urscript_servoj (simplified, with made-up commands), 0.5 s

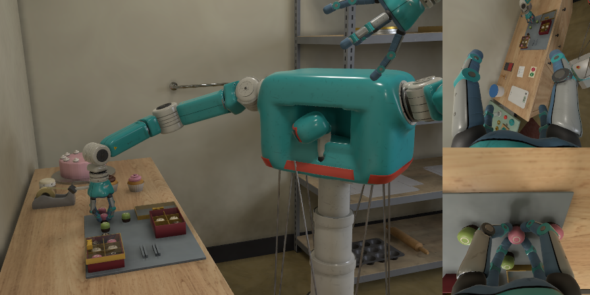R joints 29 71 -37 63 -100 76 -15, 419 -622 29, -1 0 -100, -99 -15 1, 24, tips 0 -18 123, 19 0 123, 0 20 123, -19 0 123. L joints 84 62 -22 73 -62 96 -118, 497 255 579, 21 -79 -58, -97 -26 1, 126, tips 0 73 123, 73 0 123, 0 -73 123, -73 0 123. Torso joints 485. Base. Camera 1335 607 601, -76 -60 -23, -61 79 -3
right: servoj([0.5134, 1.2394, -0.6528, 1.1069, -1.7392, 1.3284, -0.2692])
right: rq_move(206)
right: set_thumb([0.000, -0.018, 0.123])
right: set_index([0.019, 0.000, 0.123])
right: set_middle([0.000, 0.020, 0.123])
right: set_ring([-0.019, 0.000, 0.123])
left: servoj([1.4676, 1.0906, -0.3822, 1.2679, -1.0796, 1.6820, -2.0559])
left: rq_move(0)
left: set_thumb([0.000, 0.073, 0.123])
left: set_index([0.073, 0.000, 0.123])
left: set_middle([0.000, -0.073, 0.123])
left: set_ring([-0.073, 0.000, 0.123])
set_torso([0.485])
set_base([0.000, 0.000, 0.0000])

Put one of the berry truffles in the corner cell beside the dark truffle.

right: servoj([0.5054, 1.3338, -0.6237, 1.2828, -1.7024, 1.3924, -0.1595])
right: rq_move(236)
right: set_thumb([0.000, -0.015, 0.122])
right: set_index([0.013, 0.000, 0.121])
right: set_middle([0.000, 0.015, 0.121])
right: set_ring([-0.014, 0.000, 0.121])
set_base([0.000, 0.000, 0.0003])
